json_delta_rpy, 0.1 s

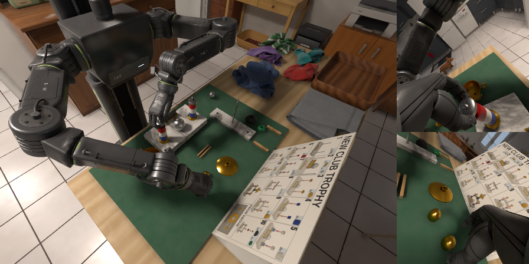R 645 -141 61, 0 0 -100, 71 71 0, 34, tips 13 7 105, 13 71 106, 5 37 62, -8 33 55, -18 33 50. L 404 -86 164, 0 0 -100, -26 97 0, 28, tips 13 -16 105, 21 -57 105, 5 -57 106, -9 -36 47, -18 -35 43. Base. Camera 777 -321 657, -39 47 -79, 74 67 3

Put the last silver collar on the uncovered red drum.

{"left": {"position": {"x": 0.4, "y": -0.7, "z": -2.5}, "grip": 0.16}}
